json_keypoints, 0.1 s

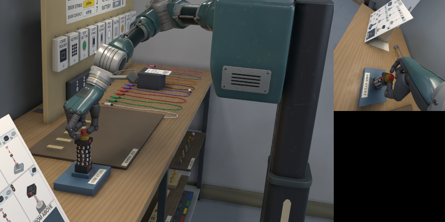R 434 17 131, 1 2 -100, 45 89 2, 16, tips 12 26 106, 17 68 108, 6 45 63, -10 42 56, -22 42 51. Base. Camera 16 1088 605, 17 -93 -32, -98 -20 6
{"arm": {"points": [433.3, 14.2, 250.6, 426.1, 0.7, 130.2, 442.1, 32.8, 131.1], "thumb": [11.8, 25.8, 105.9], "index": [17.4, 68.5, 107.6], "middle": [6.2, 44.8, 63.1], "ring": [-10.1, 42.1, 56.3], "little": [-21.7, 41.6, 51.2]}, "base": [0.0, 0.0, 0.000]}

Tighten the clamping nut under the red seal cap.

{"arm": {"points": [432.6, 13.9, 252.4, 424.0, -1.2, 132.0, 442.9, 34.1, 132.8], "thumb": [12.7, 22.7, 105.9], "index": [16.4, 70.9, 107.6], "middle": [6.2, 44.3, 65.0], "ring": [-10.2, 41.6, 58.2], "little": [-21.3, 41.7, 51.8]}}
